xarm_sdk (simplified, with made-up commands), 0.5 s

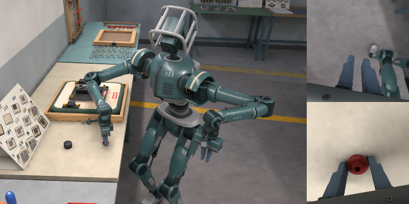R 419 -116 13, -1 0 -100, -50 -86 0, 38. L 295 453 187, -1 -1 -100, 11 -99 1, 14. Base. Camera 1181 964 1030, -63 -60 -50, -71 71 4
right.set_servo_cartesian([418.7, -116.2, 13.5, 180.0, 0.5, -30.2])
right.set_gripper_position(290)
left.set_servo_cartesian([295.2, 452.8, 186.5, 179.4, 0.6, 6.3])
left.set_gripper_position(109)
base.move(0.0, 0.0, 0.0)

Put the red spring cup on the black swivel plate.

right.set_servo_cartesian([415.7, -121.8, 43.6, 180.0, 0.5, -30.2])
right.set_gripper_position(224)
left.set_servo_cartesian([295.4, 452.8, 186.6, 179.4, 0.6, 6.3])
base.move(-0.1, -0.1, 0.0)
